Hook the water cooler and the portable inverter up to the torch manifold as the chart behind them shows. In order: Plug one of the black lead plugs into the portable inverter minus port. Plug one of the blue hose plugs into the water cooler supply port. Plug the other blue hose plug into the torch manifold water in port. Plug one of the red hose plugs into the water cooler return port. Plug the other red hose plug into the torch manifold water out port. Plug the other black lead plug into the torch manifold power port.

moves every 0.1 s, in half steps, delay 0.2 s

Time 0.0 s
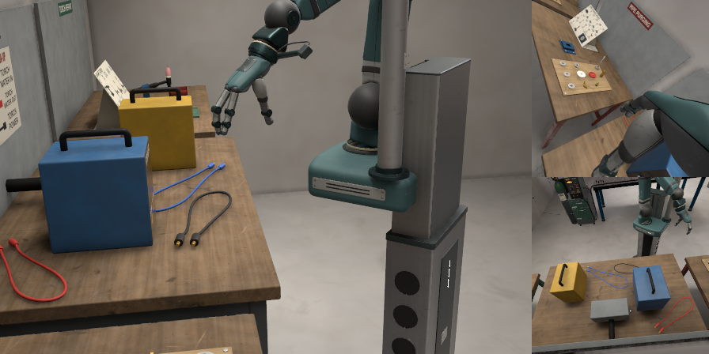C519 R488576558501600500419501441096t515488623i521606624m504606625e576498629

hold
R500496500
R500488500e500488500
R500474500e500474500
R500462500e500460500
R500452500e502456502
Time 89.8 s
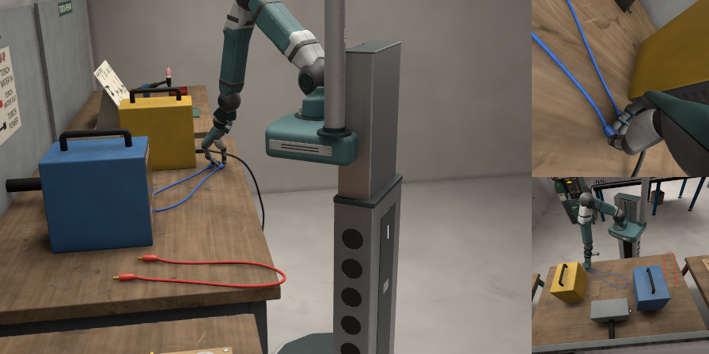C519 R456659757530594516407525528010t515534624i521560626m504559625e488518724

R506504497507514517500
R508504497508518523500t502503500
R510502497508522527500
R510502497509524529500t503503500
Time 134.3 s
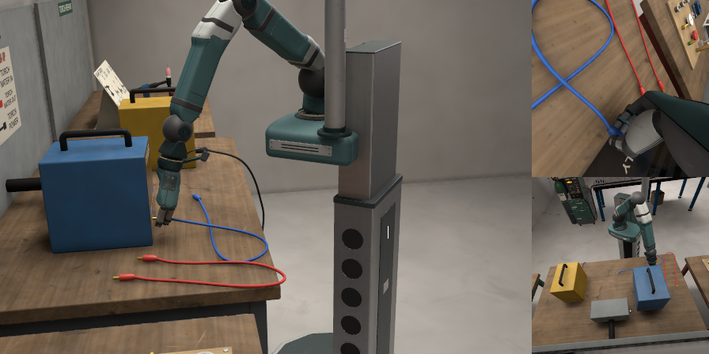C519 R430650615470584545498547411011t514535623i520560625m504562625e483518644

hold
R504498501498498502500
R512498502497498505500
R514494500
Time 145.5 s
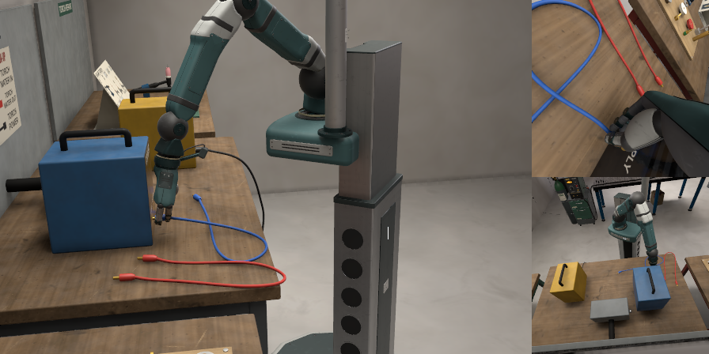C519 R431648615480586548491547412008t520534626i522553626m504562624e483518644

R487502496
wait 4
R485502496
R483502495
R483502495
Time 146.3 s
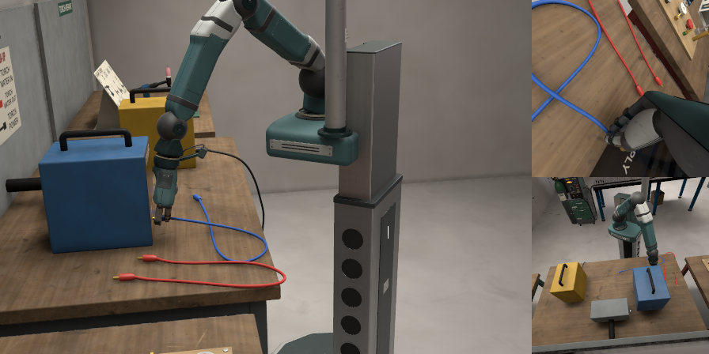C519 R431648614480585548491547412008t521534626i522553626m504562624e482518644

R481502495
R481502495
R481502495
hold
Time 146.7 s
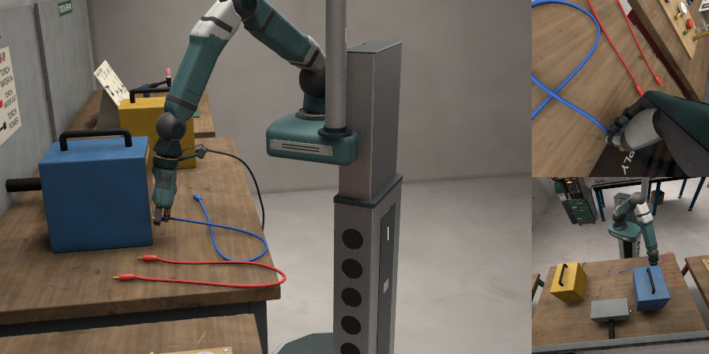C519 R430648614480585548491547412009t523533626i522553626m504562624e482519644

hold
hold
hold
R496502499t494510497i499494498
R504500501t498504499i499498499
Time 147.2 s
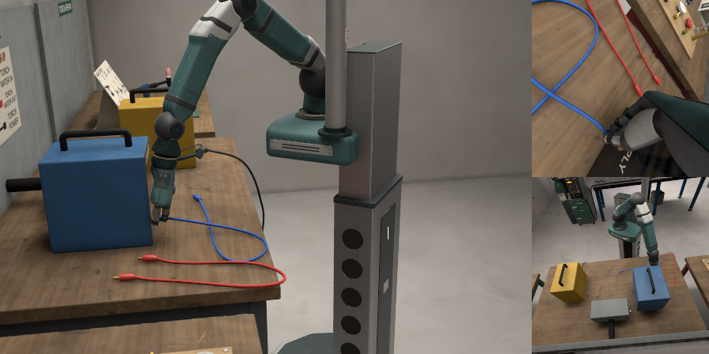C519 R429648614480585548491547412009t524533626i522553626m504562624e482519644

R509504507t500499500i500501500m500501500
R514508510t501496500i500503500m500503500
R519512515t501494500i500504500m500505500
R519510515t497494500i500515500m500506501
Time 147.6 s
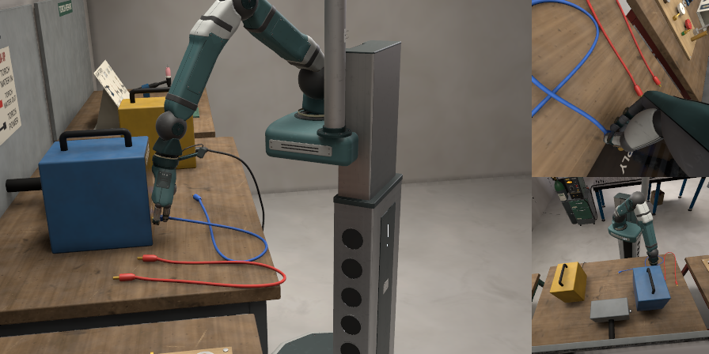C519 R430648614479586547491546412011t522533626i522555627m504562624e483517644

R511506508t495498499i499511498m500502501
Rt494500499i499505499m500497501
R500500500t496502499i499499499
Rt497501499i500498500
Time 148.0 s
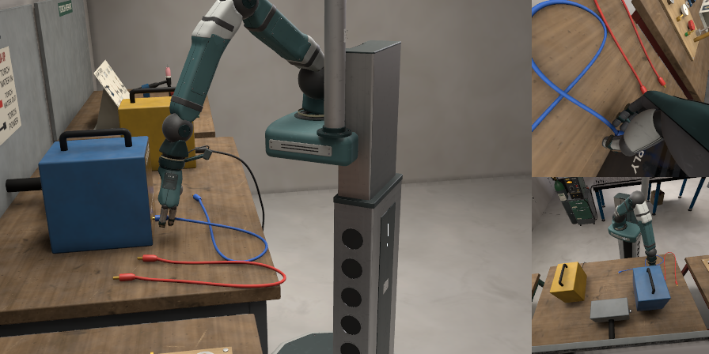C519 R434650616479586547491547412024t518528625i521567625m504567625e483517644

Ri500498500m500499500
hold
Rt499504500i500495500
Ri500495500
Ri500495500
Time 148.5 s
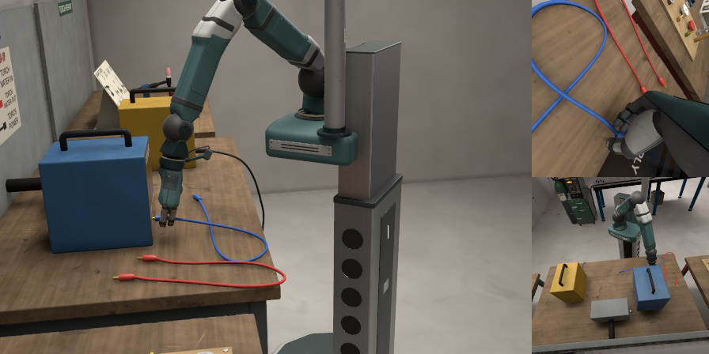C519 R433650616479586547491547412021t516529624i521564625m504565626e483517644

Rt500504500i500495500
Rt500504500i500494500
R498500500t500504500i500494500
R494500501t500504500i500493499
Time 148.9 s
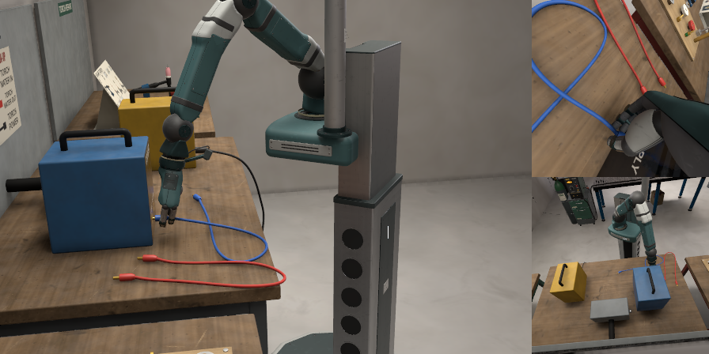C519 R433650616479586547491547412012t515534624i521558626m504565626e483517644

R492500499t500499500i500492499
R492498499t500507498i499492497m500497499
R490498500t502523491i498483493m500491497
R488498500t504536482i497476487m501487495
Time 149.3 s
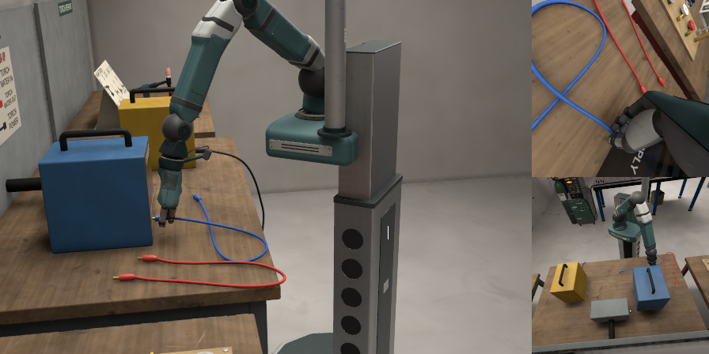C519 R433650616479586548491547412009t516534625i522553626m504564625e483517644

R483498497t504539479i497473485m501487494
R477498495t504539479
R475498496
R475500496
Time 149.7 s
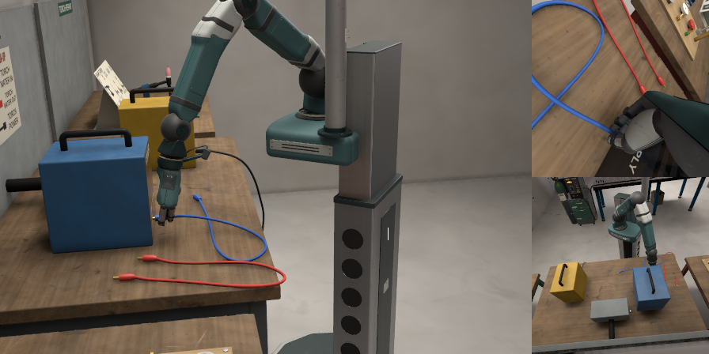C519 R433650616480585548491547412006t516536624i522553626m505561625e483518644

R475500496t504539479i497473486
hold
Rm500487495
hold
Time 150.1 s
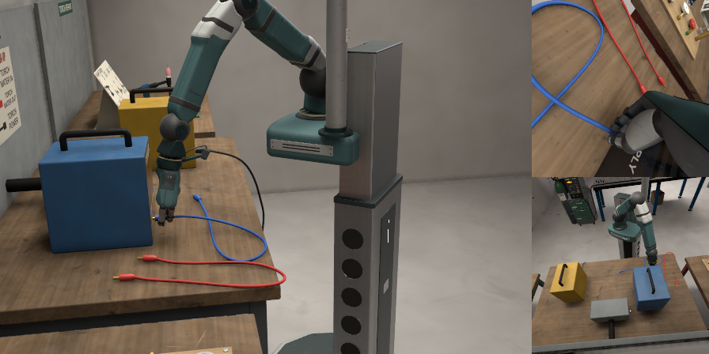C519 R432650616480585548491548412006t516535625i522552626m505561625e482518644

hold
R479498495498498502500
R481498493t505541478i496473485
hold
R478498491498498502500
R476498491
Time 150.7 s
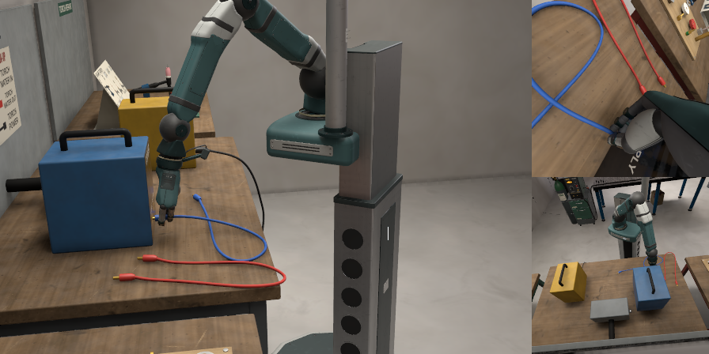C519 R432650616480585548492548412006t516535625i522552626m505561625e482518644

hold
R477498493
hold
hold
R485498496
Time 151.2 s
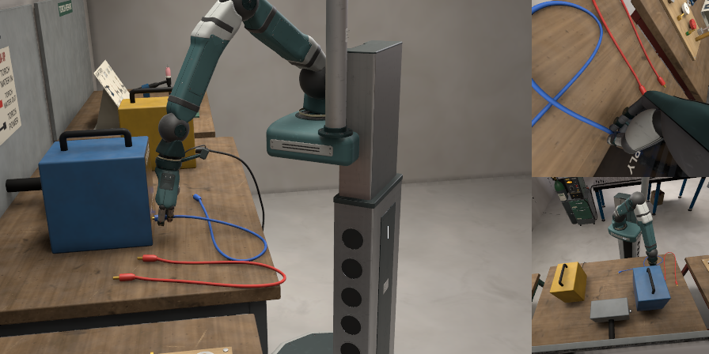C519 R432649616480585548492548413006t516535625i523552626m505561625e482518644

R493496497496500503500
R497496496
R498496498m500487494
R493498497i496473485
R489498496
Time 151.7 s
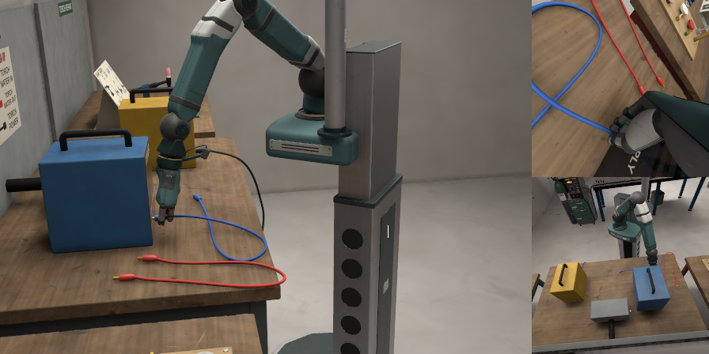C519 R432649615480586548491547412006t516535625i522552626m505561625e483517644

R485498494
R480498491i496472485
R478498491
R476498491
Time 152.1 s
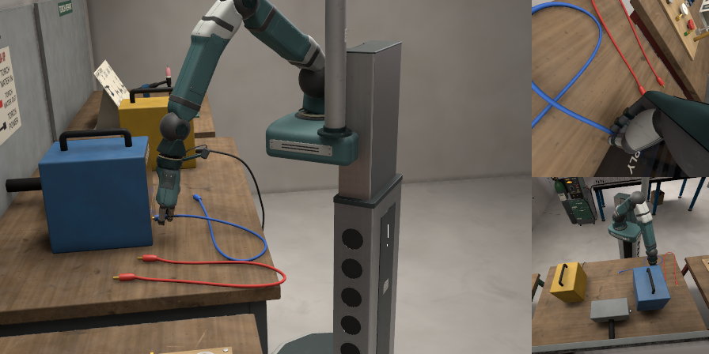C519 R432649615480585548491547412006t516535625i522552626m505560625e483518644

hold
Rt505542478
hold
R480498491498498502500
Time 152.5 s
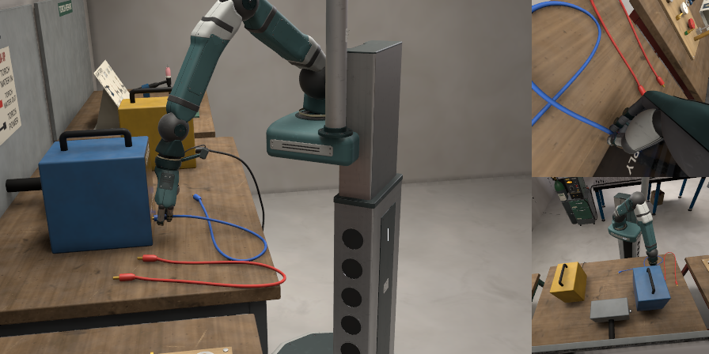C519 R432649615481585548491548412006t516535625i522551626m505560625e482518644

hold
hold
R488496498
R498496502m500488494
R500496502
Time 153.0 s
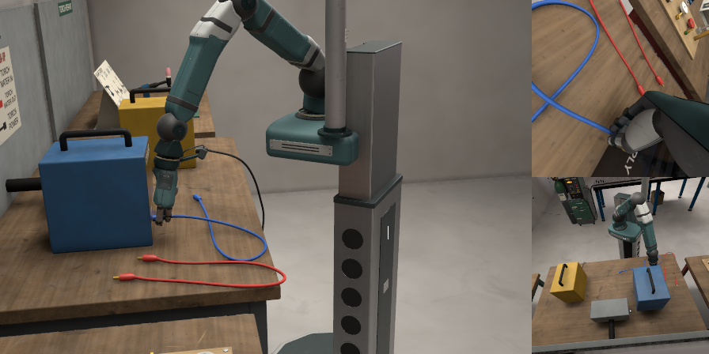C519 R431649615480585548491547412005t516535625i522552626m505560625e482518644

R500496502
R496496501i496472485
R490496498
R485496496m499487494
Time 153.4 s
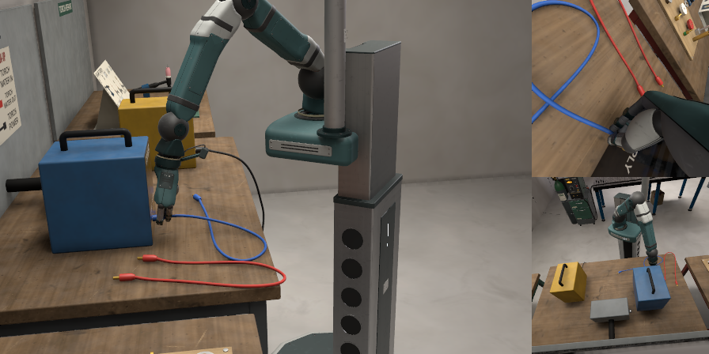C519 R431649615480585548491547412005t515535625i522552626m505560625e483518644

R481496495
hold
hold
hold
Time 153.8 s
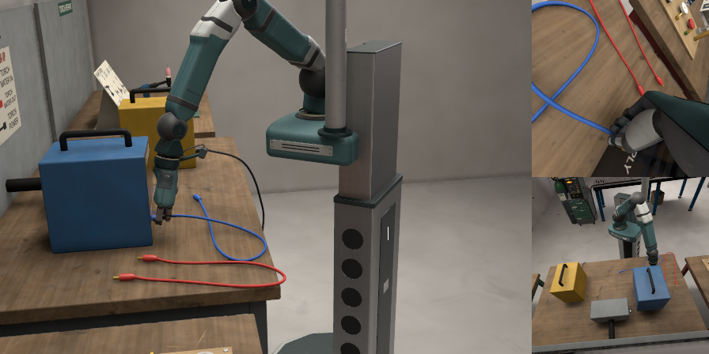C519 R431649615481585548492548413006t515535625i522551626m504560625e482518644

R493498497498500502500
R502498500t505541479
R502498500500498500500t503531486i498482491m501492496
Rt501509496i499501498m501501499
Rt500492499i500515500m501508500
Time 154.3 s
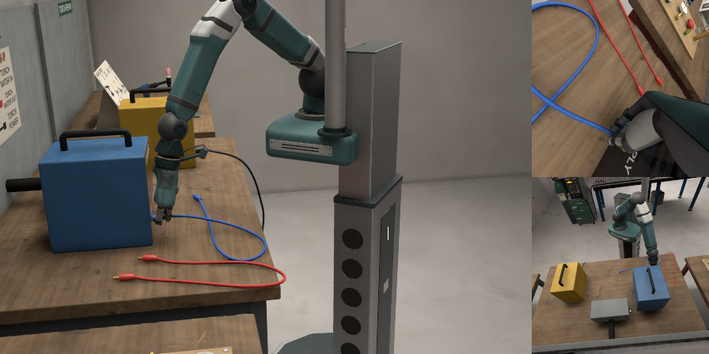C519 R432649615480586548491547412006t515535625i521552626m503560625e483518644

Rt501489499i501518500m500508500
Rt500488500i501514499m500507501
Rt500495500i500504499m500502500
Ri500499500
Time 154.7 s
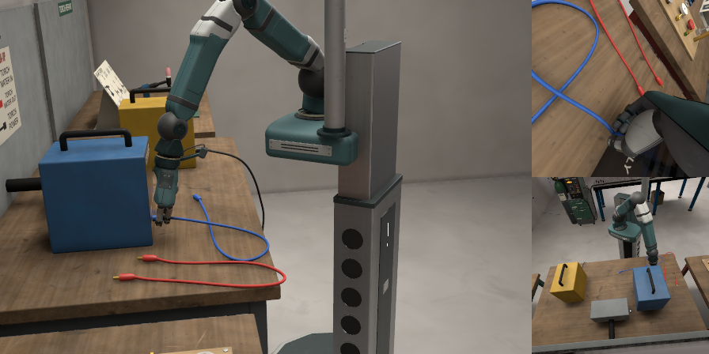C519 R431649615480585548492547412024t515528624i521567626m504567625e483518644

Rm500499500
R503490495
R508476489500498500500
R513458482500494500500t500501501
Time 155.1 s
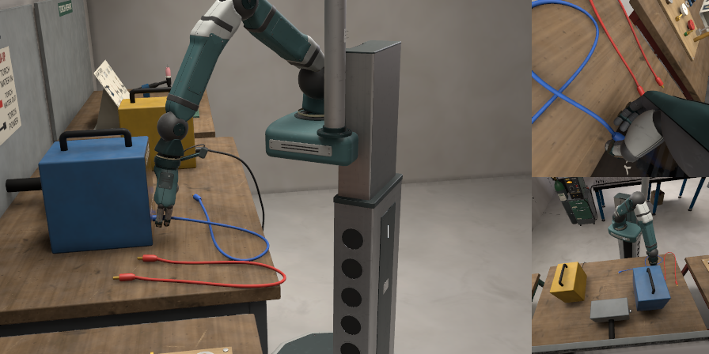C519 R432648614480585548492547412028t515525624i521568626m504568625e483517644

R517448477500494500500
R515450479500494500500
R514458484
R509476491500498500500
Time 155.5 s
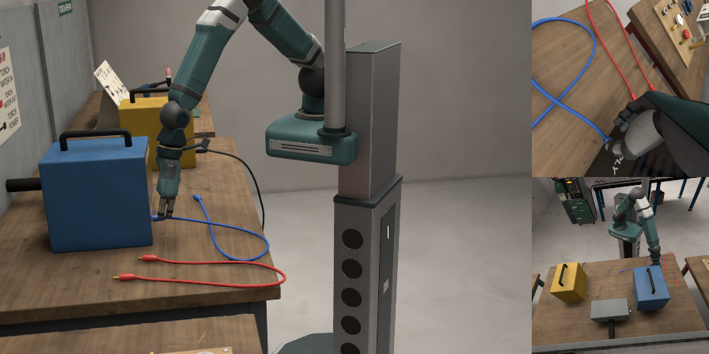C519 R435638610478585547496547412027t515526625i521568626m504568625e489512645

hold
hold
hold
R501500520498506500500t500506500i500494500m500495500
R505500544496512503500
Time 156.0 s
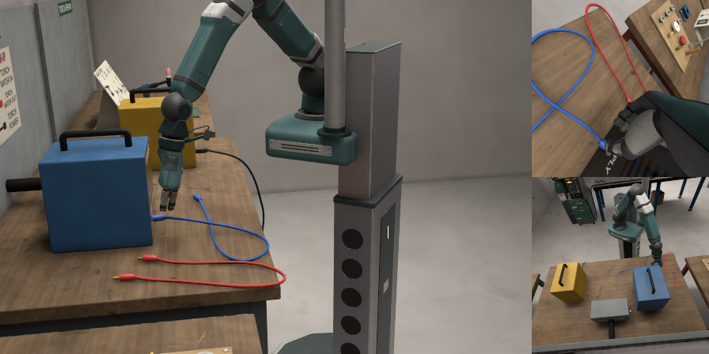C519 R436636609478586547496547412027t515526625i521568626m504568625e491510646

R507500572494520503500t500506500i500494500m500495500
R508500594492528503500t500502500i500499500m500499500
R507502612493538505500t500509497i500494498m500497499
R507502622491544505500t500502500i500498500m500497500
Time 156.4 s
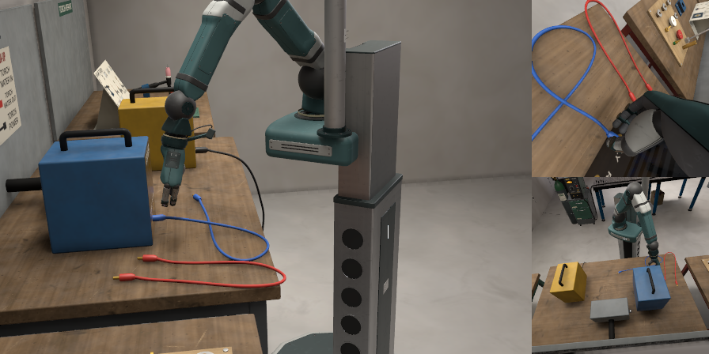C519 R437636622482587547483544412015t515532625i521562626m504562625e492506652

R503502627491548505500t500507498i500495499m500498499
R502502629491552505500t501511496i499492497m500497498
R500502632489556506500t500497500i500501500m500500501
R500504634489558506500
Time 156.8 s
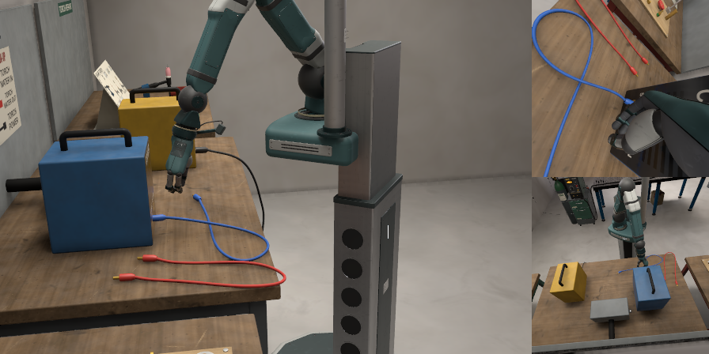C519 R439636643492589545457537418005t515538623i521557625m504560624e494502664

R499504636489560508500m500501501
R498508634491560507500t500497501
R498522618491552507500
R499540597495542505500
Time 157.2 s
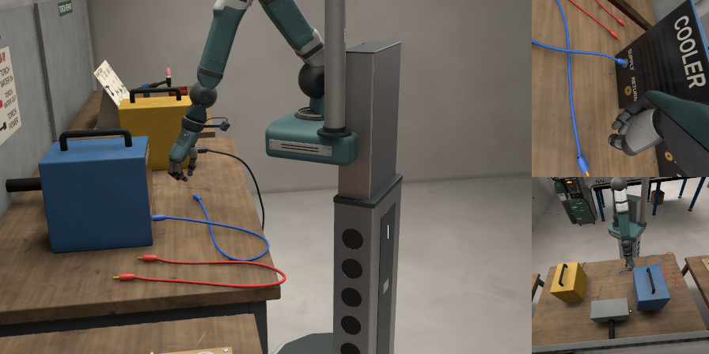C519 R440637668505593537425528440010t515534624i521559625m504560625e494500676

R500548563496526503500
R499544535498512502500
R500526514
R499510506
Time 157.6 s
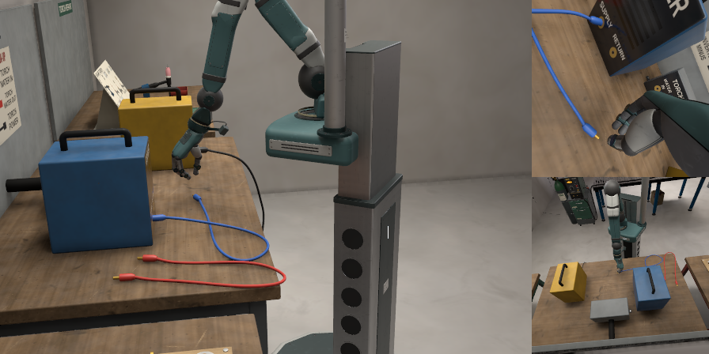C519 R440645684512594531411524461011t515534624i521559625m504560625e486505682

hold
R500500502500500500500
R502502500
R507512491502494498500
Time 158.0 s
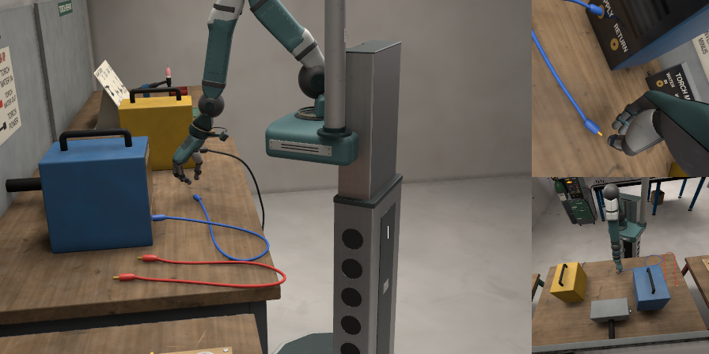C519 R440648685511594531411524461011t515534624i521559625m504560625e484506682

R511524480503486493500
R514540474505484493500
R512550476503486493500
R510548484501490496500
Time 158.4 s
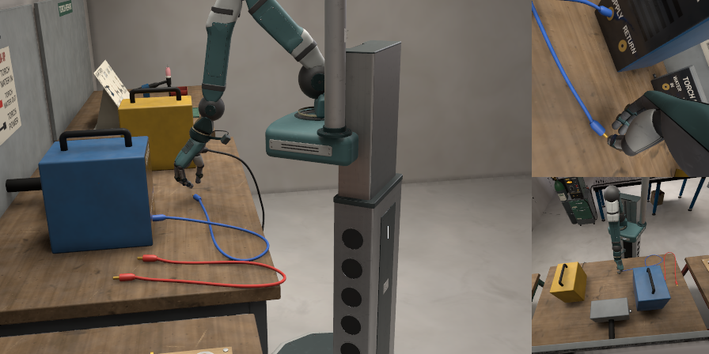C519 R442652682512593534415527455011t515534624i521559625m504560625e480509680

R503538491
R494520503500500500500
R485506510500504502500
R475502522495516509500i500501500
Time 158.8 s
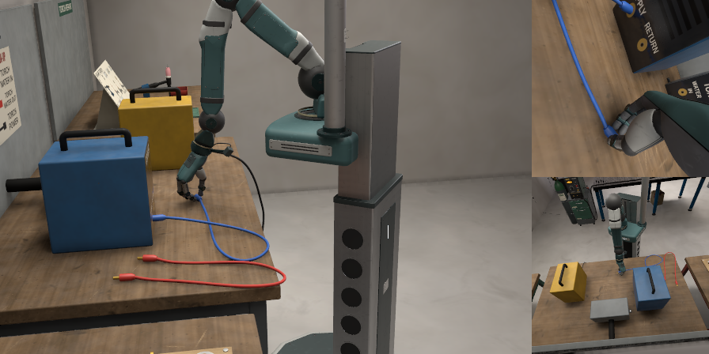C519 R443660680513593535417529452012t515532624i521559625m504560625e474515679

R472502531492526515500t500506499i500498500m500499500
R477500532490532526500t501510497i500496499m500497499
R486500528487534532500t501513496i500493498m500496498
R490500524484536531500t501510497i499494498
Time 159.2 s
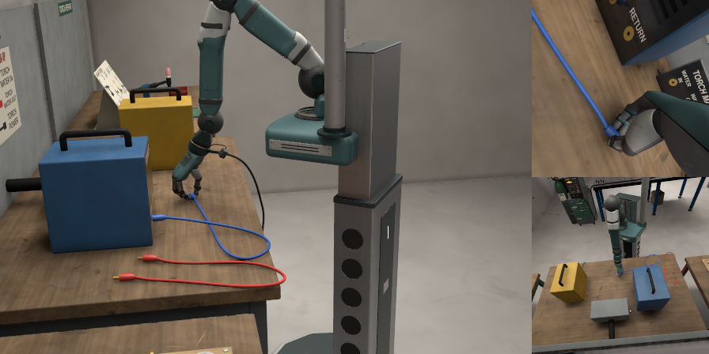C519 R438660685508595529408518464011t515534624i521559625m504560625e473516683

R491500522481538523500t501509498m500497499
R491500520482532517500t501508498i499495498
R494502515485526510500t501506498i500496498m500498499
R497506509491516505500t500502500i500499500m500499500
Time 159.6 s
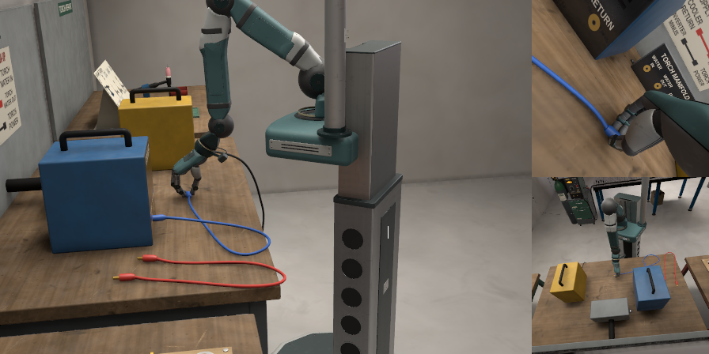C519 R436660688497599517401499487010t514534624i521559625m504560625e470519687

R499508504t500500499i500501500m500501500
R501512504t500500499
R500514502t500501500
hold
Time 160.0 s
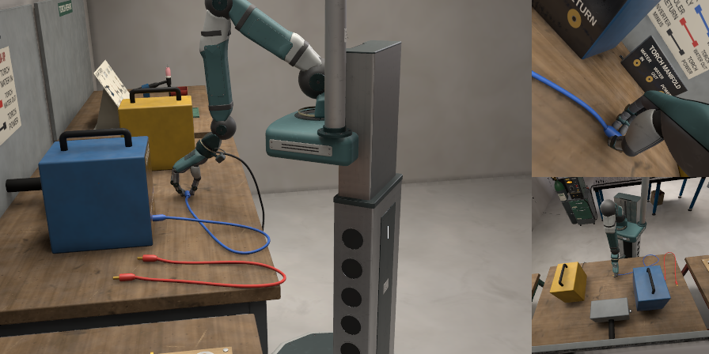C519 R435660689495599513400496494014t514532624i521560625m504561625e469521688

Rt502503500i500499500
Rt502508498i500495499m500497499
Rt503511497i500493498m500496499
Rt503513496i500493497m500495498
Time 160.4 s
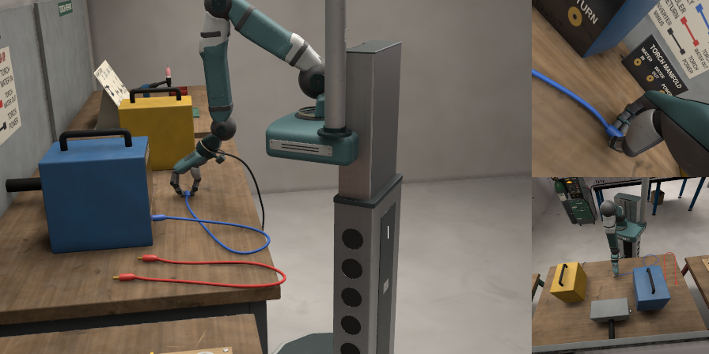C519 R435661689495599513400496494014t514532624i521560625m504562625e469521688

Rt504521492i499488495m500493497
Rt504527488i499484493m501491496
hold
Rt505527489m501490496
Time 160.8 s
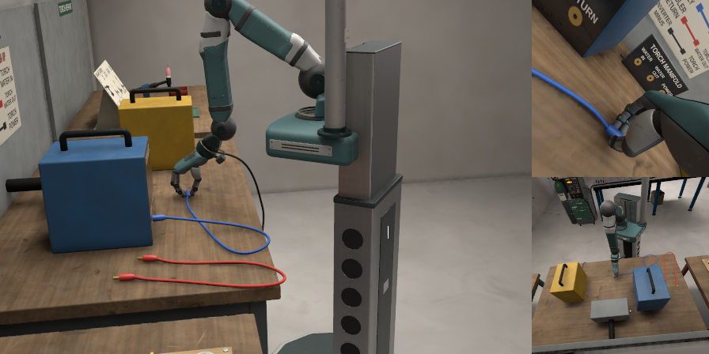C519 R435661689496599513400496494011t514534623i521559624m504561624e469521688

hold
hold
R500492502
R496474503502500500500
R489456506504496497500
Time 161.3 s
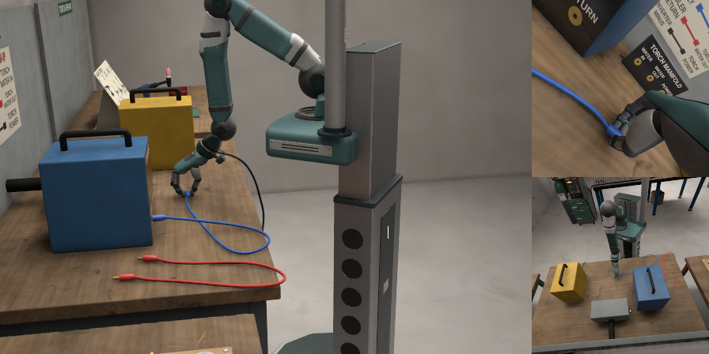C519 R435661689496599513400496494011t514534623i521559624m505561624e469521688

R477446510508490497500
R458446515515482492500
R442450517520474487500
R431458511524464484500
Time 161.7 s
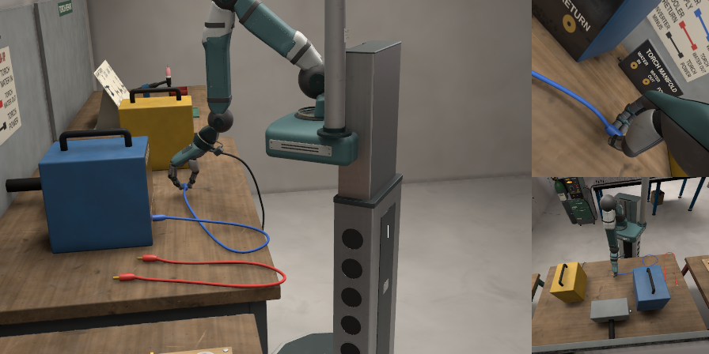C519 R432652691497598517401498489011t514534623i521559624m505561625e477512687

R428466503528456484500
R428476493528452482500
R433486486526450482500
R442494479523450480500
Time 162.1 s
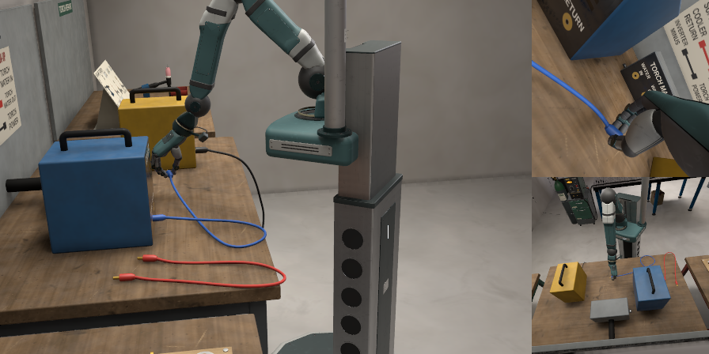C519 R418644694501594534408514463011t515534623i521559624m505561625e480510686

R448502476521450481500
R455506470519450479500
R460510466517450479500
R466514463517450477500
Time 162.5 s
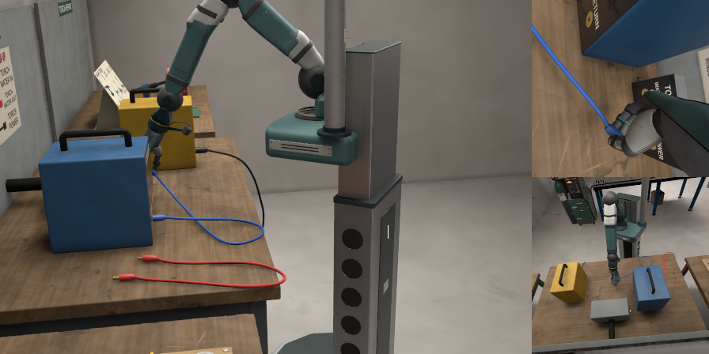C519 R405643690498586551433537435011t515534623i521559624m505561624e474515682

R472518462515450477500
R476520461512450476500
R480520461510452476500
R484520464509458478500
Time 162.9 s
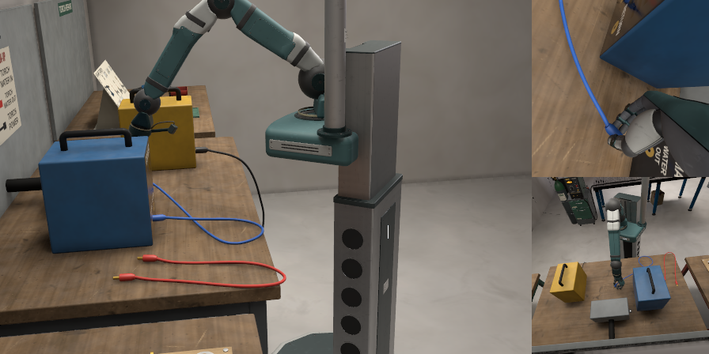C519 R399646683493582557463551423011t515534623i521559624m505560624e468522678

R489518469505464483500
R492514477504474487500
R496508484503482491500t502526489i499483493m500491497
R499504492501490496500
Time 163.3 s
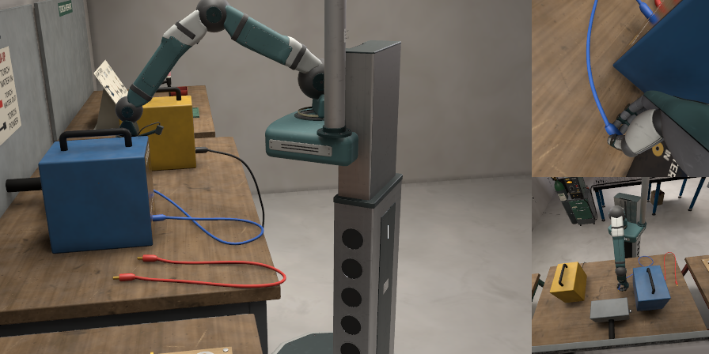C519 R396650676488580559494559419011t516534623i521560625m505560624e463529674

hold
hold
hold
R500500500
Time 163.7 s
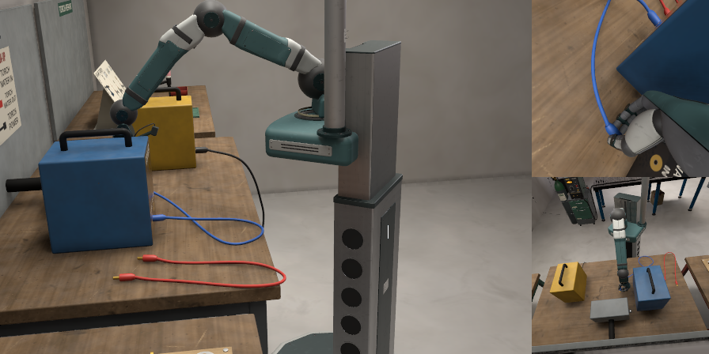C519 R395650675487580559501560420011t516534623i521560625m505560625e463530673

hold
Rt501526489m500491496
R494500501
R476500504500496502500
R454500503501490504500
R434498492502480510500
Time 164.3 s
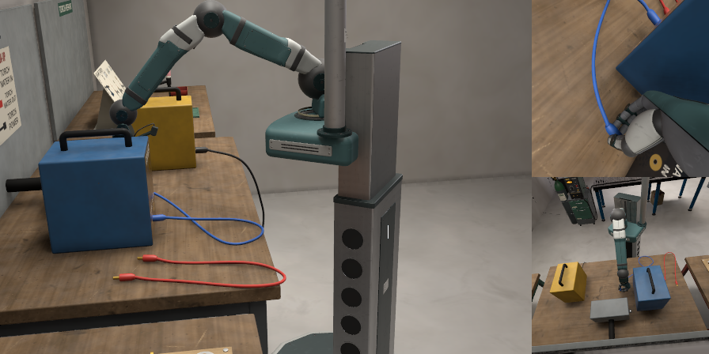C519 R392650675485579559502560420011t516534623i521560625m504560625e462531673

R430498480502476512500
R444498478502480510500
R463500483501488506500
R480500491t500526489
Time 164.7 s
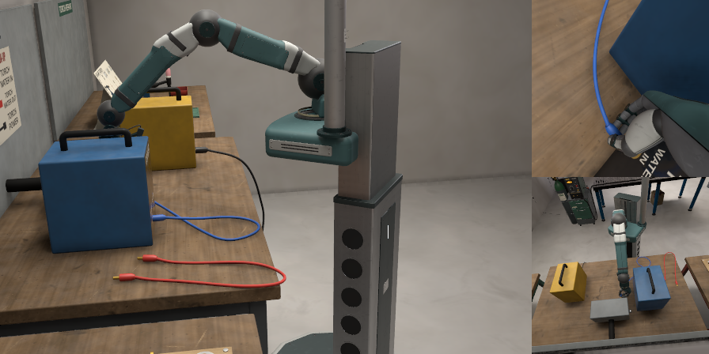C519 R380650672473578557509561421011t516534623i521560625m504560625e458538672

hold
hold
hold
hold
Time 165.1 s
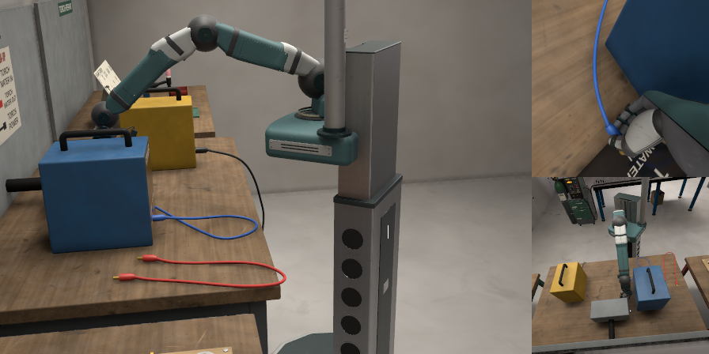C519 R378650671471577557510561422011t515534623i521560625m504560625e458540671

hold
hold
hold
hold
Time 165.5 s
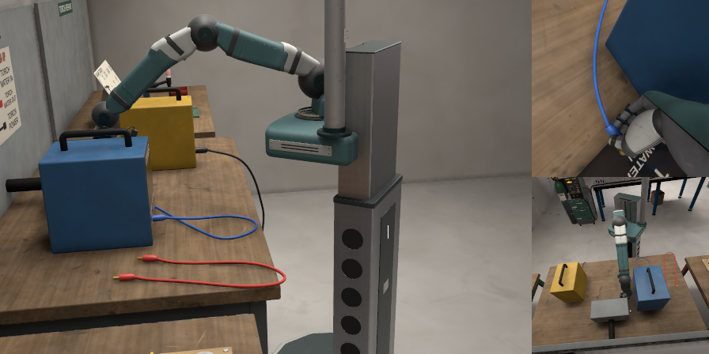C519 R378650671471577557510561422011t515534623i521560625m504560625e458540671

R498498502499500504500
R498498502500500510500
R496498501
R496498499
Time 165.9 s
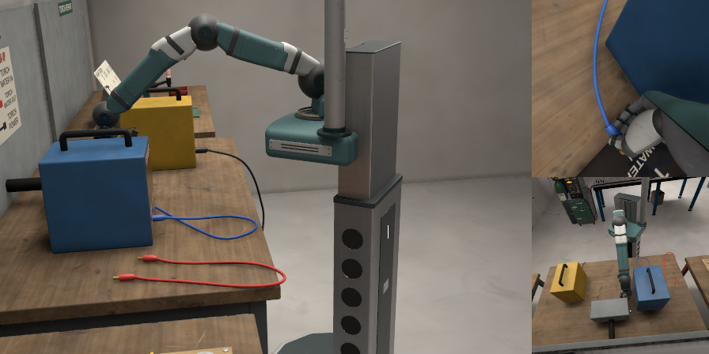C519 R377650671468576556507561421011t515534623i521560625m504560625e458538672

R494500499500500500500
R494500499
R496500499
R494500499
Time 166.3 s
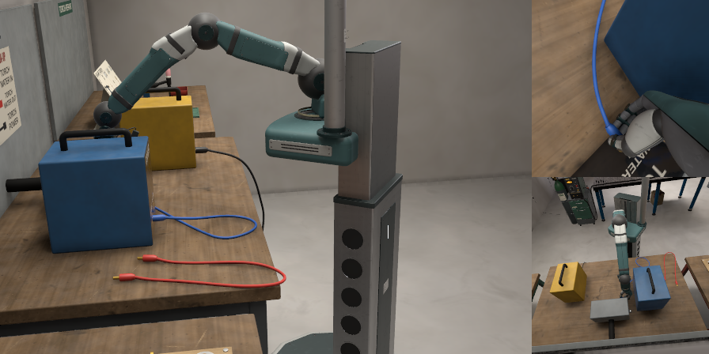C519 R376650671467576556507561421011t515534623i521560625m504560625e458539672

Rt500525489m500491495
hold
hold
R494498499
